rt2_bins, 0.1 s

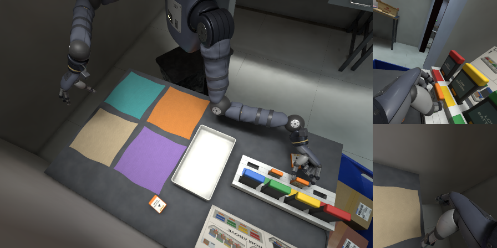R 623 21 200, 0 0 -100, 100 0 0, 96, tips 15 -12 123, 21 106 124, 4 106 125, -13 107 122, -28 104 102. L -10 767 82, 72 49 -50, 56 -83 0, 26, tips 14 -19 124, 15 -74 125, 6 -45 63, -10 -43 56, -22 -42 51. Base. Camera 425 732 891, -18 -45 -88, -88 48 -6

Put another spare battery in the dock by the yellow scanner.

0 128 128 128 128 128 128 0 128 128 128 128 128 128 128 128 128 128 128 128 128 128 128 128 128 125 128 128 128 226 128 128 128 128 128 128 128 128 128 128 128 128 128 128 128 128 128 128
